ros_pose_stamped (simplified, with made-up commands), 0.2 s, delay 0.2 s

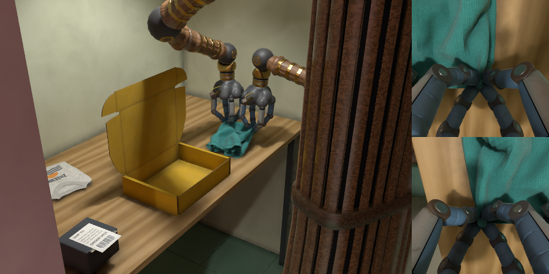R 520 -73 71, 7 4 -100, 96 -29 5, 10, tips 0 -14 174, 15 0 174, 0 16 174, -10 -1 172. L 627 -13 70, -5 -3 -100, 29 96 -4, 10, tips 0 15 175, 13 -1 173, 1 -14 174, -12 0 173. Base. Camera -875 864 829, 80 -41 -43, -46 -89 -1
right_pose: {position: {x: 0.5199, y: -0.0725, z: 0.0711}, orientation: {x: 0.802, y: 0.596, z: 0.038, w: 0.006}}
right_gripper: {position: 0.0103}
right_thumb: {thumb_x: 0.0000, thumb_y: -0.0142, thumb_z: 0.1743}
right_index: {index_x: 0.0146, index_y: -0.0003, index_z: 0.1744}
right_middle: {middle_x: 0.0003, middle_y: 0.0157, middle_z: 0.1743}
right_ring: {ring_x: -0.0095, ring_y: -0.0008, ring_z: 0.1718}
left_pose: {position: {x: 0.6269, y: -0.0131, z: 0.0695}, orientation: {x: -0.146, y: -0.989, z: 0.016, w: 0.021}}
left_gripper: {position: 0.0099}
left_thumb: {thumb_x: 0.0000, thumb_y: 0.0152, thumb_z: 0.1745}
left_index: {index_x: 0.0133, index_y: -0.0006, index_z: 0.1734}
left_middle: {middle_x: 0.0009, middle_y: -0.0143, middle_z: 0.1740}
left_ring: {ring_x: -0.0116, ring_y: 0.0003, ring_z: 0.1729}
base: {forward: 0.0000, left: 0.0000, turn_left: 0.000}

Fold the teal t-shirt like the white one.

right_pose: {position: {x: 0.5166, y: -0.0675, z: 0.0802}, orientation: {x: 0.802, y: 0.596, z: 0.041, w: 0.009}}
right_gripper: {position: 0.0000}
right_thumb: {thumb_x: 0.0000, thumb_y: 0.0014, thumb_z: 0.1640}
right_index: {index_x: -0.0122, index_y: -0.0004, index_z: 0.1561}
right_middle: {middle_x: 0.0003, middle_y: -0.0113, middle_z: 0.1563}
right_ring: {ring_x: 0.0111, ring_y: 0.0002, ring_z: 0.1575}
left_pose: {position: {x: 0.6260, y: -0.0082, z: 0.0797}, orientation: {x: -0.145, y: -0.989, z: 0.013, w: 0.019}}
left_gripper: {position: 0.0000}
left_thumb: {thumb_x: 0.0000, thumb_y: -0.0006, thumb_z: 0.1644}
left_index: {index_x: -0.0112, index_y: 0.0002, index_z: 0.1564}
left_middle: {middle_x: -0.0002, middle_y: 0.0109, middle_z: 0.1568}
left_ring: {ring_x: 0.0123, ring_y: 0.0002, ring_z: 0.1559}
base: {forward: 0.0000, left: -0.0001, turn_left: 0.000}
